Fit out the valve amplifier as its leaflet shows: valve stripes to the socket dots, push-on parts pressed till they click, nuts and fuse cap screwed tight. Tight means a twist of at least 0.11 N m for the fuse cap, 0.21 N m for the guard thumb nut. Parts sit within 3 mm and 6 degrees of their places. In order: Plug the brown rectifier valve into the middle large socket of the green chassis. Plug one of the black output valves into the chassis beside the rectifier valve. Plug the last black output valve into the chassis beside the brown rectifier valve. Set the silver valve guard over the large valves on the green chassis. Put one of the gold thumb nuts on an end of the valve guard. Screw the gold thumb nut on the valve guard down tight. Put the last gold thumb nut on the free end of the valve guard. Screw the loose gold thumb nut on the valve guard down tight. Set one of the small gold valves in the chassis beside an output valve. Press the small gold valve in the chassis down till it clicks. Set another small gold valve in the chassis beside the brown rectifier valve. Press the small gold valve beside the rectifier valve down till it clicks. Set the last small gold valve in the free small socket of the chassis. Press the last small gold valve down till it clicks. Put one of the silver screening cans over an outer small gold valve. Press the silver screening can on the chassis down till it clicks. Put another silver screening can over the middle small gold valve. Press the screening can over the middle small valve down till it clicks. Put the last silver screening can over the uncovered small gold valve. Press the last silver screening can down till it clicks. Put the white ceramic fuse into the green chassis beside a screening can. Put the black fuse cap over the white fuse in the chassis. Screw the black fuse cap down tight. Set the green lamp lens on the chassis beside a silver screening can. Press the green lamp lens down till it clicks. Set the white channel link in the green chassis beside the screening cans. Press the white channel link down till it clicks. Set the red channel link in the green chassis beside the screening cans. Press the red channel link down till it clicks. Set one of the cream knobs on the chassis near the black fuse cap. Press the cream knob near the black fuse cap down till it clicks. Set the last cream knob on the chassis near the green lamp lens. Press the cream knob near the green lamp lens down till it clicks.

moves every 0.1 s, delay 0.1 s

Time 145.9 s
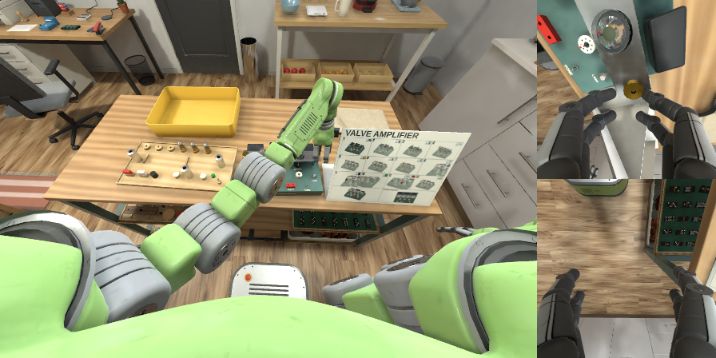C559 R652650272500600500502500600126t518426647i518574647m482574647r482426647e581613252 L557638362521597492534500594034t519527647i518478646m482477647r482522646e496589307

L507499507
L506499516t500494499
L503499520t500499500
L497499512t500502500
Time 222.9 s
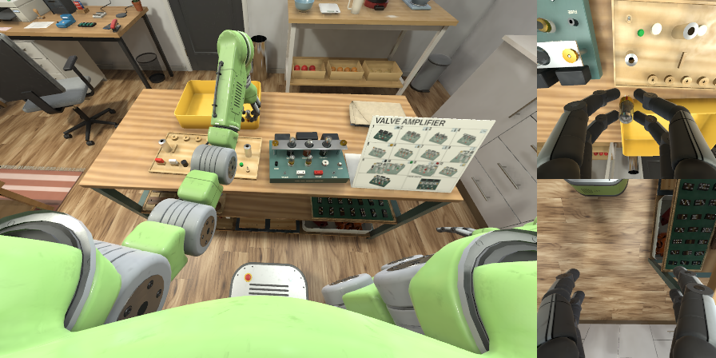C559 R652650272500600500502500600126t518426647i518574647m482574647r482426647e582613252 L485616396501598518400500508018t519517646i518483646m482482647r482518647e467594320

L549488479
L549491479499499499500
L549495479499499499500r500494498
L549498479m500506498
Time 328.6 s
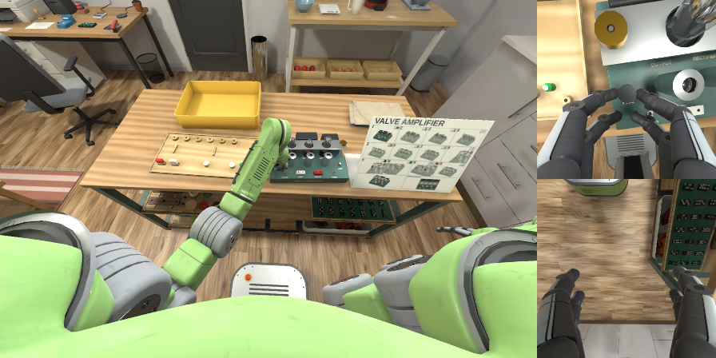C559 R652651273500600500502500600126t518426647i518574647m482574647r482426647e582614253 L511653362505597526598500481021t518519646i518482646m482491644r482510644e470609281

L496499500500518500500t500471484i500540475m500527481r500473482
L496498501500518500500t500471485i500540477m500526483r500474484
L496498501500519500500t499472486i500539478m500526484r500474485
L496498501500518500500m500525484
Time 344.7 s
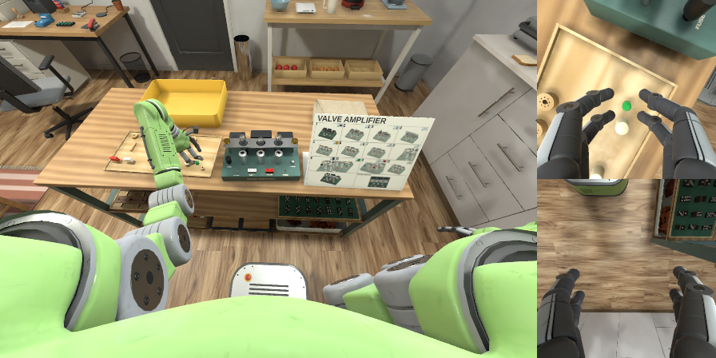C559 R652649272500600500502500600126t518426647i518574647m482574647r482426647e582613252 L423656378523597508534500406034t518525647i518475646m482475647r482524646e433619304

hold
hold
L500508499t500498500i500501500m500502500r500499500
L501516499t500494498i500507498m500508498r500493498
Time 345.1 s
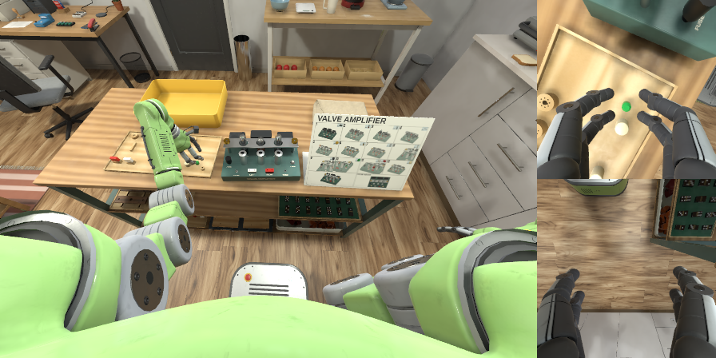C559 R652649272500600500502500600126t518426647i518574647m482574647r482426647e582614252 L423656378522597508534500406034t518525647i518475646m482475647r482524646e433619304

L502516499t500497500i500502500m500503500r500498500
L501513500500500500500t500496499i500505499m500505499r500495499
L500509499t500501501i500500501m500498501r500501501
L499506499
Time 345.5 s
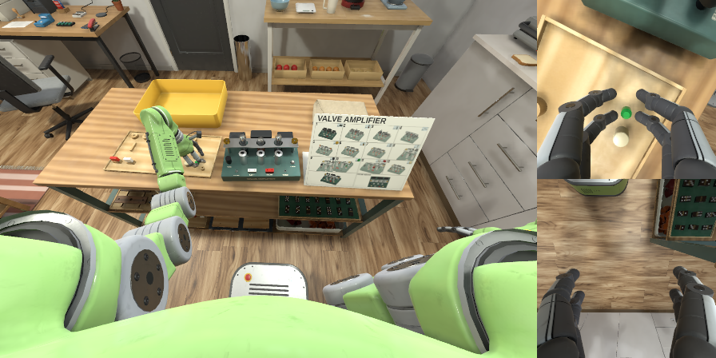C559 R652649272500600500502500600126t518426647i518574647m482574647r482426647e582613252 L423663378523597508534500406025t518520646i518479646m482480646r482520646e434621303

L499502499
hold
hold
Lt500494500i500505500m500505500r500495500
hold
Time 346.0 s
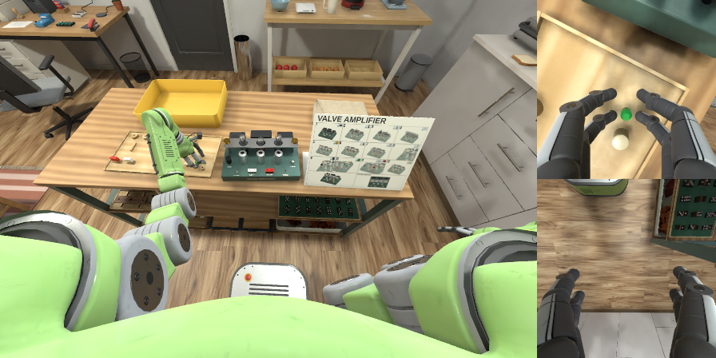C559 R652649272500600500502500600126t518426647i518574647m482574647r482426647e582613252 L423664378523597508534500406027t518521647i518479646m482479647r482521646e434621302

Lt500494500i500505500m500506500
Lt500498499i500502499m500502499
Lt500494498i500508498m500508497r500492498
Lt500490496i500513495m500514495r500486495
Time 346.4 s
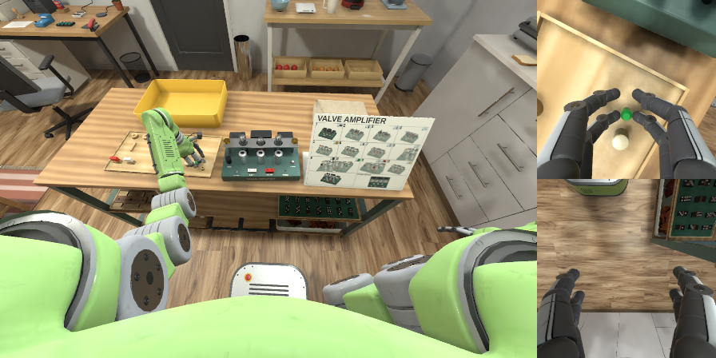C559 R652649272500600500502500600126t518426647i518574647m482574647r482426647e582613252 L423664378523597508534500406015t518515646i518484646m482484646r482517646e434621302

Lt500489495i500516494m500517493r500483493
Lt500504502i500497502m500500501r500500501
L500497499r500500501
L500492499
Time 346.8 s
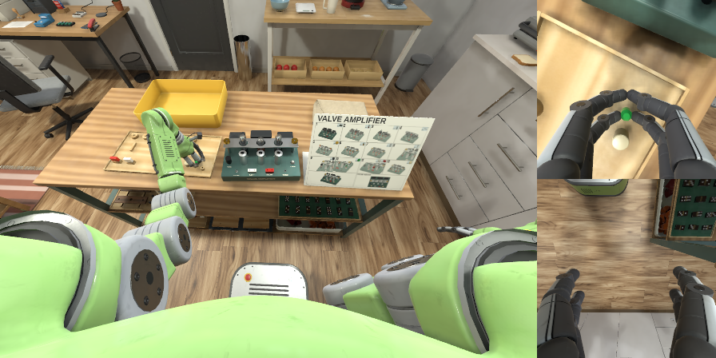C559 R652649272500600500502500600126t518426647i518574647m482574647r482426647e582613252 L423664378523597508534500406002t518510645i518492644m482485646r482516647e434621302

L500484499r500498500
L500475499
L500477499m500502500r500497499
L500488499
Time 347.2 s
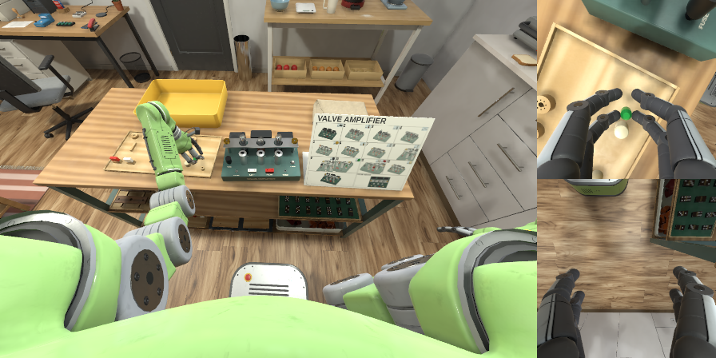C559 R652649272500600500502500600126t518426647i518574647m482574647r482426647e582613252 L423656378522597509534501406012t518514647i518486647m482484647r482516647e434619303

hold
L499499500m500503499
Lr500497499
L502490498501502500500
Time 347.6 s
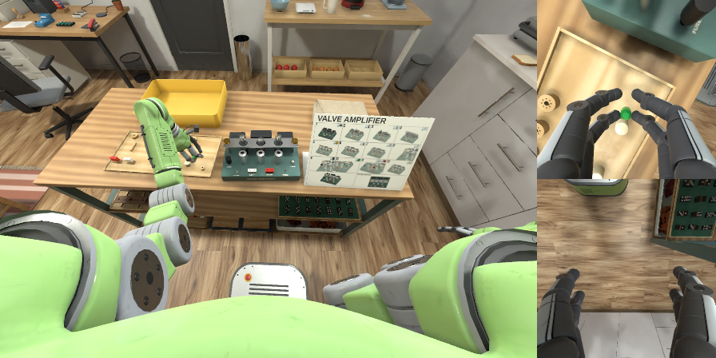C559 R652649272500600500502500600126t518426647i518574647m482574647r482426647e582613252 L423655379523597508534500406012t518514647i518486647m482484647r482515647e433618304

L506473498502504500500m500504499
L514463497504507502500m500504498
L522463496506511503500r500497498
L528469495507515504500m500504498
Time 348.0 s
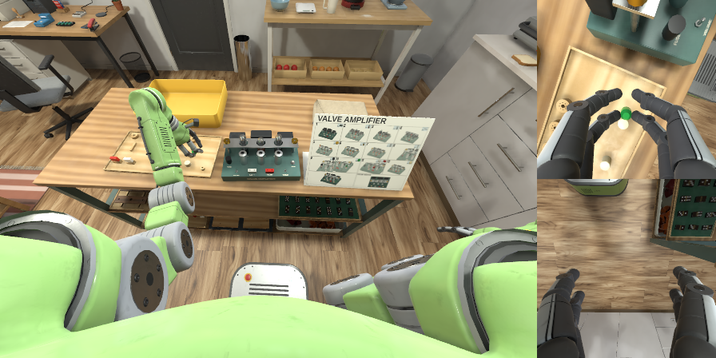C559 R652649272500600500502500600126t518426647i518574647m482574647r482426647e583613252 L428644378521597511526505404012t518514647i518486647m482485647r482515647e435615304

L530475495507516504500r500496498
L530481496507516504500
L530484496507516504500m500504499
L530487496506517505500
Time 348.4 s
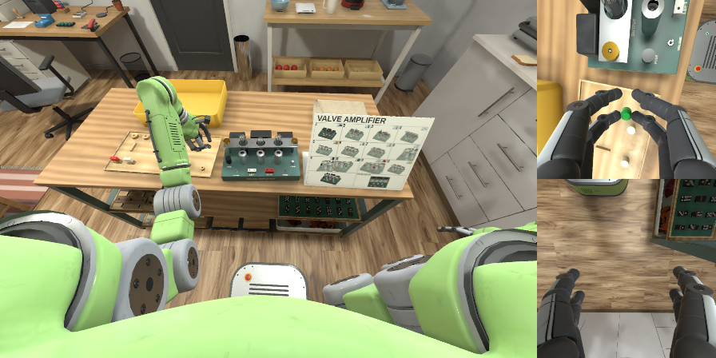C559 R652650272500600500502500600126t518426647i518574647m482574647r482426647e582614253 L440634376518597518502517402012t518514647i518486647m482485647r482515646e441612300

L530489496505517505500
L530490496504517505500r500495499
L530492495503517504500
L530494495503517504500m500505499
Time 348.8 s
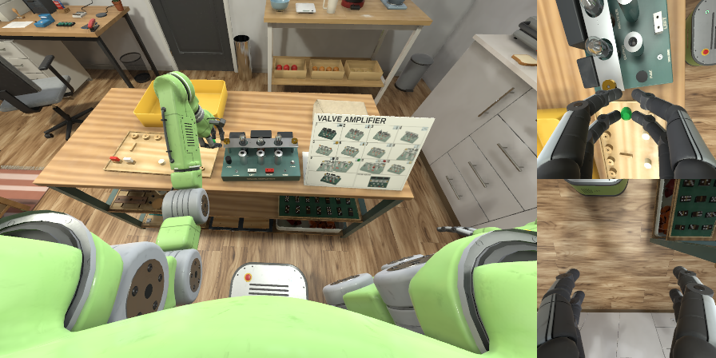C559 R652650272500600500502500600126t518426647i518574647m482574647r482426647e582614253 L454629375516597521475524406012t518514647i518486647m482485647r482515646e448611298

L530495496502518504500
L530496496501518504500m500505498
L530497497501517504500
L529498497500517504500m500505498r500495499
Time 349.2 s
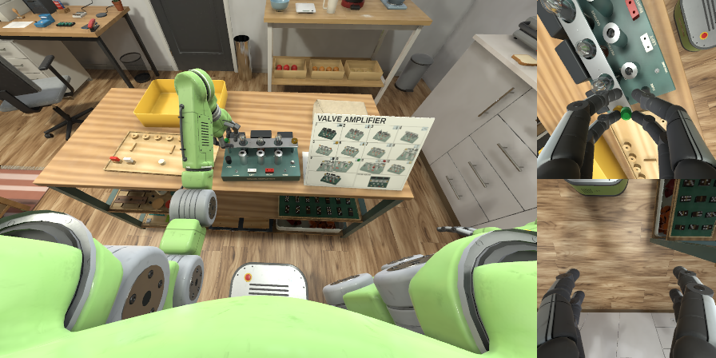C559 R652650273500600500502500600126t518426647i518574647m482574647r482426647e582614253 L467627373514597519450524417012t518514647i518486647m482485647r482515647e454608296

L529498496500518503500m500505498
L529498496499518503500
L528499496499517503500r500494498
L529499496499517503500
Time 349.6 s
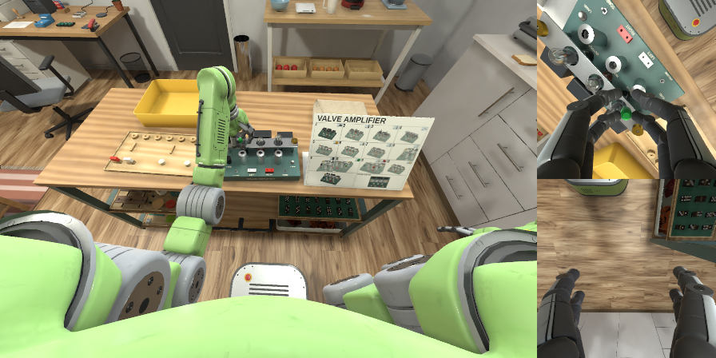C559 R652650272500600500502500600126t518426647i518574647m482574647r482426647e582614253 L480627372513598515429520433012t518514647i518486647m482485647r482515647e460605297

L529500496498517503500
L529500496498517503500
L529500496497517503500
L529499496496517503500m500506498
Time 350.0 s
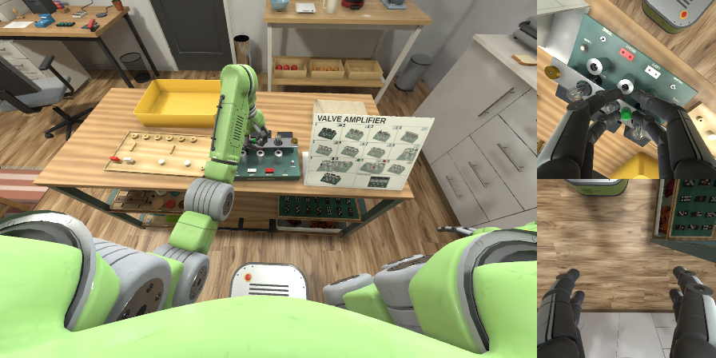C559 R652650272500600500502500600126t518426647i518574647m482574647r482426647e582614253 L493627370511599509413514453012t518514647i518486647m482485647r482515647e466601298

L529499497496517503500
L528500496495517502500
L528501496494517502500r500493497
L528500496494516503500
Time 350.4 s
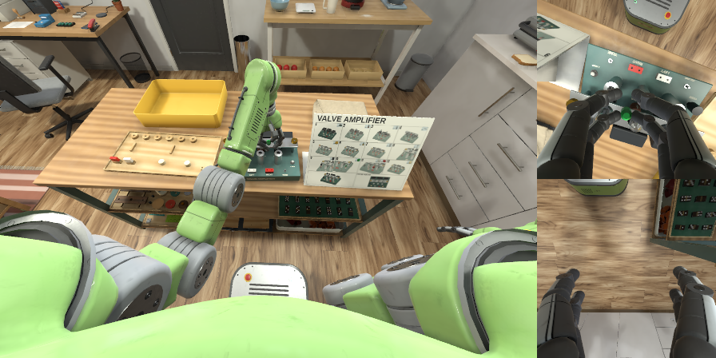C559 R652650272500600500502500600126t518426647i518574647m482574647r482426647e582614253 L506628368507600498403507476012t518514647i518486647m482485647r482515647e473594302

L528500496494515503500
L528501496493515502500
L527502497492515501500
L527503497492515501500
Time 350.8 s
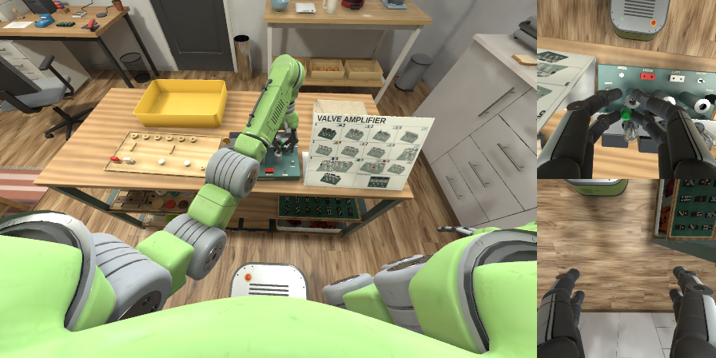C559 R652650272500600500502500600126t518426647i518574647m482574647r482426647e582614252 L518628367501599486400501499012t518514647i518486647m482485647r482515646e482585308

Re501501500 L527505496492515501500e523472516
L521505496494512500500e518480512
hold
L500500499500501499500m500507498
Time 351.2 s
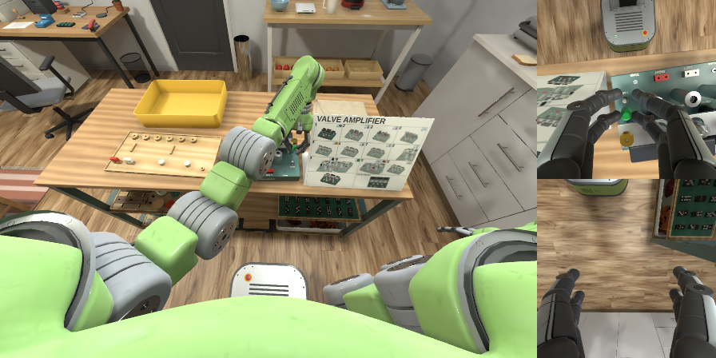C559 R651650272500600500502500600126t518426647i518574647m482574647r482426647e582614252 L528631365495597475402500519012t518514647i518486647m482485647r482515646e491575314

hold
hold
hold
hold
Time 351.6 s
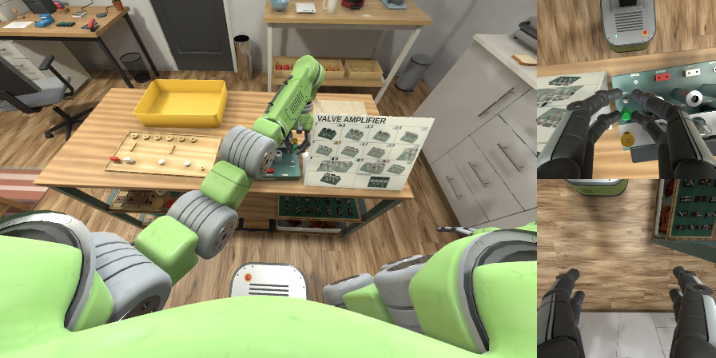C559 R652650272500600500502500600126t518426647i518574647m482574647r482426647e582614252 L528630365496597476402500519012t518514647i518486647m482485647r482515646e491575314

L497512499501500501500
L494524500501499502500
L495528501r500494498
L498527503
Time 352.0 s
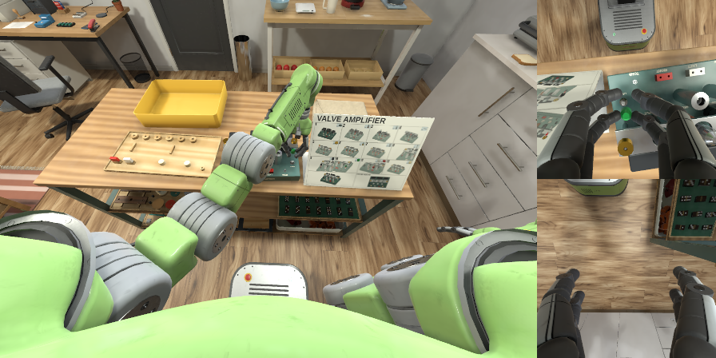C559 R652650272500600500502500600126t518426647i518574647m482574647r482426647e582614252 L527637366494597476402498518012t518514647i518486647m482485647r482515646e491579314

L502526501m500508498
L505523500
L503513499
L500504498
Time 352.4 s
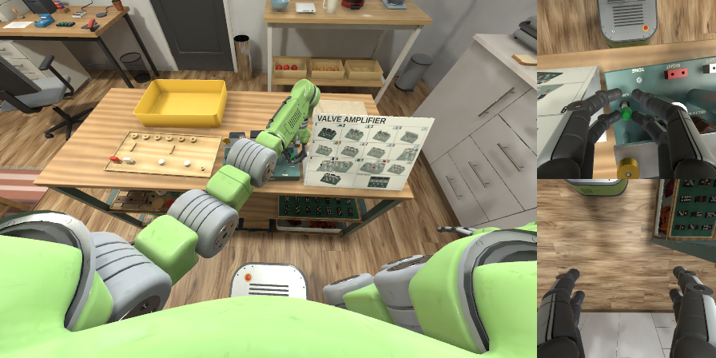C559 R652650272500600500502500600126t518426647i518574647m482574647r482426647e582614252 L529648366494597476402498518012t518514647i518486647m482485647r482515647e492586315

Lr500493498
hold
L499499499m500508497
hold
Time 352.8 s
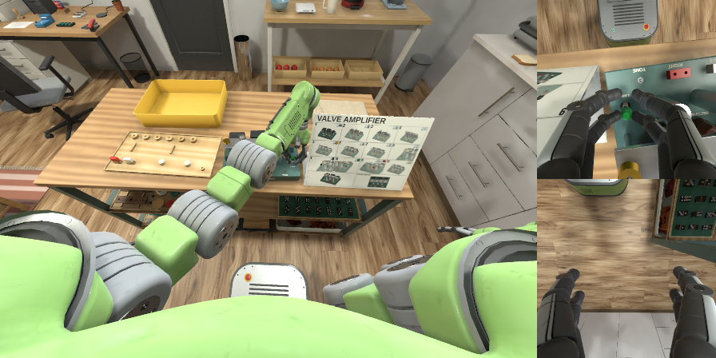C559 R652650272500600500502500600126t518426647i518574647m482574647r482426647e582614252 L529649366494597476402498518012t518514647i518486647m482486647r482515647e492587315

L499501498
L499504497500501500500m500507497
L500506497499501500500
L500506497
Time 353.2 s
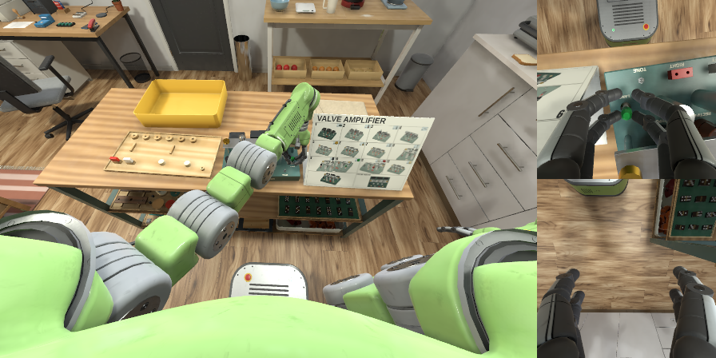C559 R652650272500600500502500600126t518426647i518574647m482574647r482426647e582614252 L529650366494597476402498519012t518514647i518486647m482486647r482515647e492587315

L499505498m500507497
L498505498r500492498
hold
Lr500491497
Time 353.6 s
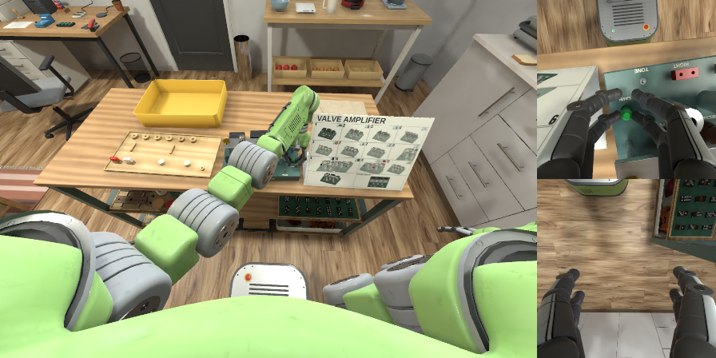C559 R652650272500600500502500600126t518426647i518574647m482574647r482426647e582614252 L529653366494597475402498519012t518514647i518486647m482486646r482515647e492588315

L499499499
hold
Lm500507497
Li500499500m500506497
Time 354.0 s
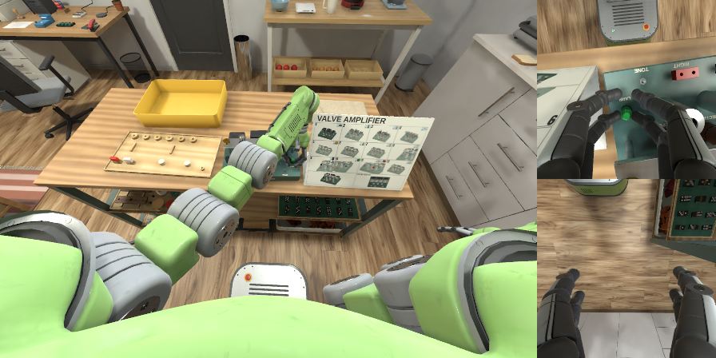C559 R652650272500600500502500600126t518426647i518574647m482574647r482426647e582614252 L529653366494597475402498519012t518514647i518486647m482486646r482515647e492588315

Lt500505500i500495500m500502498r500496497
Lm500501498r500497497
Lm500501498r500498497
Lm500501499r500499498
